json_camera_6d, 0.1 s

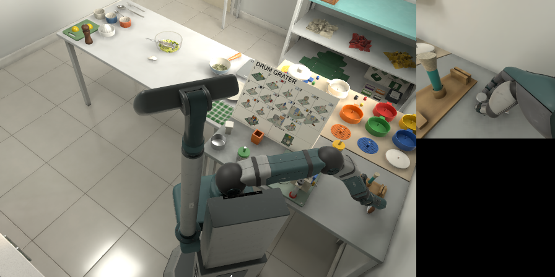R 779 301 1482, 16 20 97, 89 39 -23, 13, tips 16 27 124, 16 66 125, 6 43 74. Base. Camera 2150, 7 -63 -78
{"arm": {"position": [0.779, 0.301, 1.482], "rotation": [0.428, -0.896, 0.118, 0.889, 0.394, -0.233], "gripper": 0.013, "thumb": [0.016, 0.027, 0.124], "index": [0.016, 0.066, 0.125], "middle": [0.006, 0.043, 0.074]}, "base": [0.000, 0.000, 0.000]}

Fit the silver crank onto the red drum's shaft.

{"arm": {"position": [0.779, 0.301, 1.481], "rotation": [0.428, -0.896, 0.117, 0.889, 0.394, -0.233], "gripper": 0.012, "thumb": [0.016, 0.026, 0.124], "index": [0.016, 0.064, 0.125], "middle": [0.006, 0.043, 0.075]}, "base": [0.000, 0.000, 0.000]}
